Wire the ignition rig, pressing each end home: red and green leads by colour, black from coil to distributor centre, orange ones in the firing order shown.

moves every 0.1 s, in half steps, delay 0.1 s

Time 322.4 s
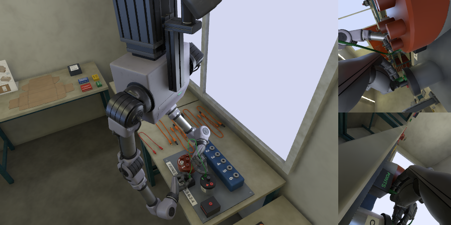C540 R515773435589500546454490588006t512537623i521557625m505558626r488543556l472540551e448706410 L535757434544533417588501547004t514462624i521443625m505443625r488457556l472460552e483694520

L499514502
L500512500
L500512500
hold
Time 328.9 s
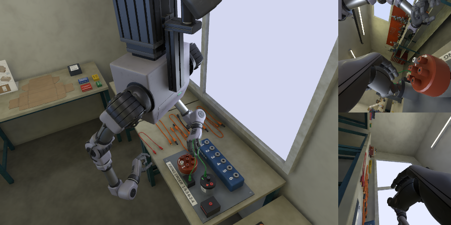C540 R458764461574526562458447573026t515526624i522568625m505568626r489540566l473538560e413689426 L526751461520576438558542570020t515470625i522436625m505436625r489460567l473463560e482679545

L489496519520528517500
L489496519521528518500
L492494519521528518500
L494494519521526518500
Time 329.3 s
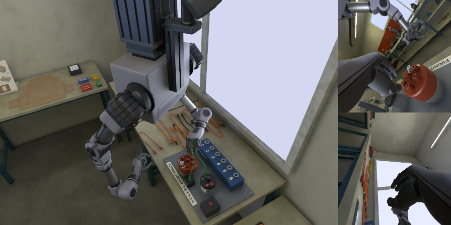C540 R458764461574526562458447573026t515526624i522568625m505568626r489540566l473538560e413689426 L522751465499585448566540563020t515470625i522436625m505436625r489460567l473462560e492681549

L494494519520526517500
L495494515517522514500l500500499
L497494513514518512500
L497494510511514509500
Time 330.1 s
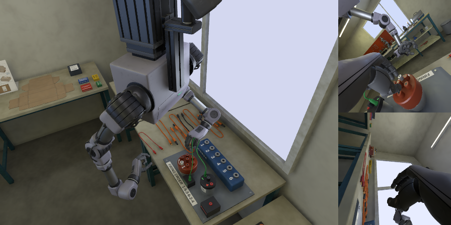C540 R458764461574526562458447573026t515526624i522568625m505568626r489540566l473538560e413689426 L520749471475591468574540554020t515470625i522436625m505436625r489460567l473462559e502686548

hold
hold
hold
L501500498
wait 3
L499500502
L496498505503502503500
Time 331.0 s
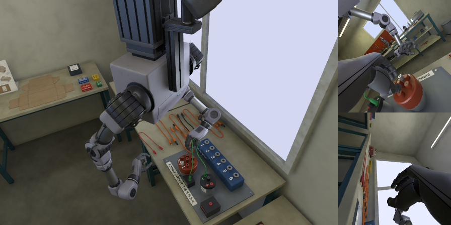C540 R458764461574526562458447573026t515526624i522568625m505568626r489540566l473538560e413689426 L520749470475591468574540554020t515470625i522436625m505436625r489460567l473462560e502686548

L493498508505502504500
L493498508503502505500
L492498509503502505500
L495498509503504505500
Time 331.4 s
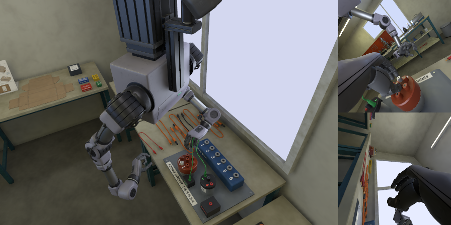C540 R458764461574526562458447573026t515526624i522568625m505568626r489540566l473538560e413689426 L519749472472591470574540554020t515470625i522436625m505436625r489460567l473462560e502686548

L495498509505504504500
L495498509505502504500
L492498509506502505500
L492498509505502507500
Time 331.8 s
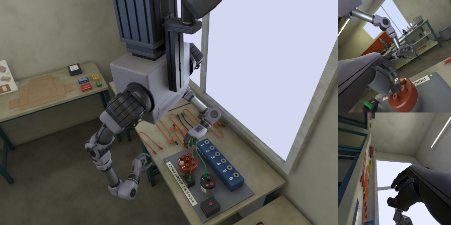C540 R458764461574526562458447573026t515526624i522568625m505568626r489540566l473538560e413689426 L517748474469591473574541554020t515470625i522436625m505436625r489460567l473462560e503686548

L493496508503502505500
L495496509503502505500
L494498510505504504500
L495498509505504504500
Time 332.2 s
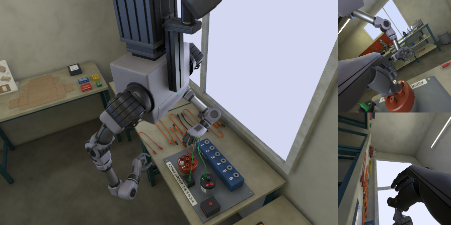C540 R458764461574526562458447573026t515526624i522568625m505568626r489540566l473538560e413689426 L516748476464590477573543554020t515470625i522436625m505436625r489460567l473462560e503686548

L493498508503502505500
L493498508503502505500
L492498509503502505500
L494498510505504504500
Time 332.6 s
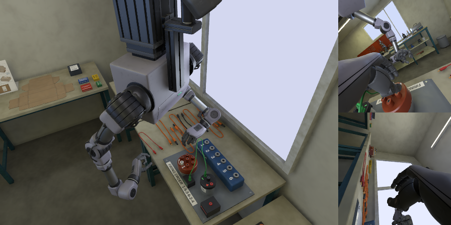C540 R458764461574526562458447573026t515526624i522568625m505568626r489540566l473538560e413689426 L514747478461590480573543553020t515470625i522436625m505436625r489460567l473462560e503686549

L494498510506504505500
L495498509506502505500
L493498508503502505500
L492496509503502505500
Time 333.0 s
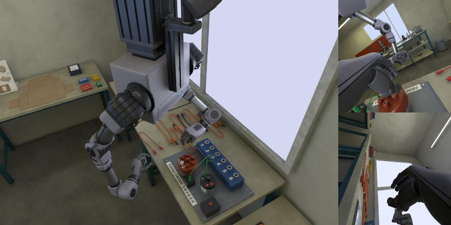C540 R458764461574526562458447573026t515526624i522568625m505568626r489540566l473538560e413689426 L513747480458589484572544554020t515470625i522436625m505436625r489460567l473462560e503686549

L493496508503504505500
L495498509505504504500
L495498509505502504500
L494498510506502505500
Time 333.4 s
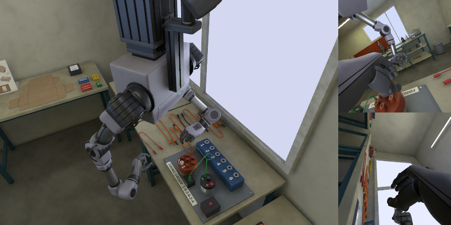C540 R458764461574526562458447573026t515526624i522568625m505568626r489540566l473538560e413689426 L511746482454588487572545553020t515470625i522436625m505436625r489460567l473462560e503686549

L493496508505502507500
L493498508503502505500
L493496508503504505500
L494498510505504504500
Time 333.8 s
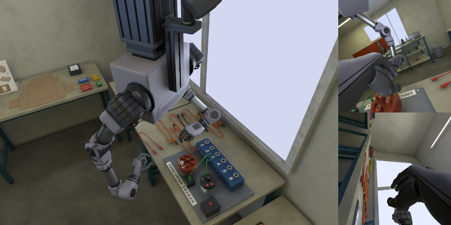C540 R458764461574526562458447573026t515526624i522568625m505568626r489540566l473538560e413689426 L510746483451586490571546553020t515470625i522436625m505436625r489460567l473462560e503685549

L495498509503502503500
L492500509
L492500509
L492502509
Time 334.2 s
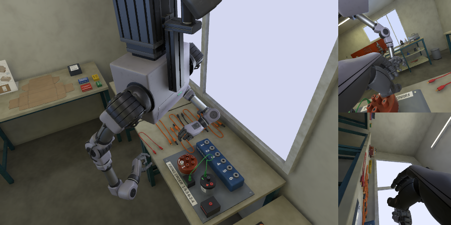C540 R458764461574526562458447573026t515526624i522568625m505568626r489540566l473538560e413689426 L509745485449586492571547553020t515470625i522436625m505436625r489460567l473462560e503685549

L492500509
L492502509
L492502509
L492502509
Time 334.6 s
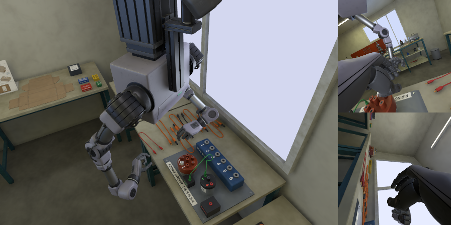C540 R458764461574526562458447573026t515526624i522568625m505568626r489540566l473538560e413689426 L507746487449586492571547553020t515470625i522436625m505436625r489460567l473462560e502683551

L492500509
L492500509
L494500510
L494500510
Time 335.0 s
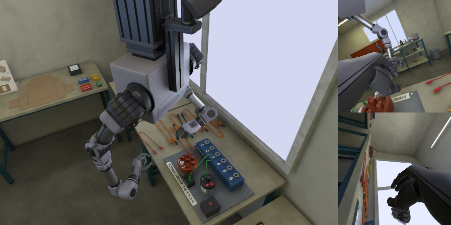C540 R458764461574526562458447573026t515526624i522568625m505568626r489540566l473538560e413689426 L505746489449586492571547553020t515470625i522436625m505436625r489460567l473462560e502682552

L492502509
L492502509
L492502509
L492500509
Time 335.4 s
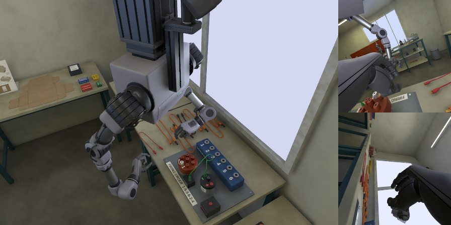C540 R458764461574526562458447573026t515526624i522568625m505568626r489540566l473538560e413689426 L504746491449586492571547553020t515470625i522436625m505436625r489460567l473462560e501680554

L492500509
L492500509
hold
hold
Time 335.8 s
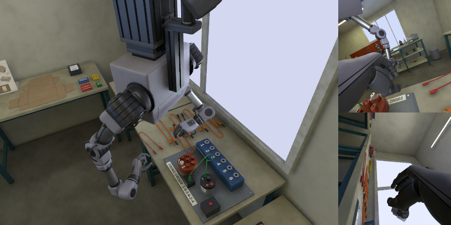C540 R458764461574526562458447573026t515526624i522568625m505568626r489540566l473538560e413689426 L502746493449586492571547553020t515470625i522436625m505436625r489460567l473462560e501678555

hold
R518492489498498496500 L500500500
R537484479497498492500
R558478466495498488500
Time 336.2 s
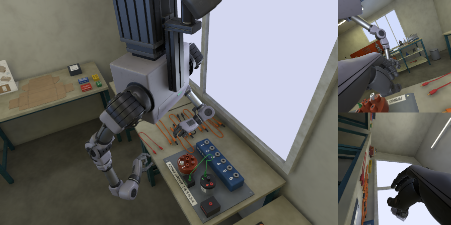C540 R460763460574525562456448573026t515526624i522568625m505568626r489540566l473538560e413689426 L502746493449586492571547553020t515470625i522436625m505436625r489460567l473462560e501678556

R571472461495498485500
R582466454492498482500
R586462452492498482500
R584460451489496482500
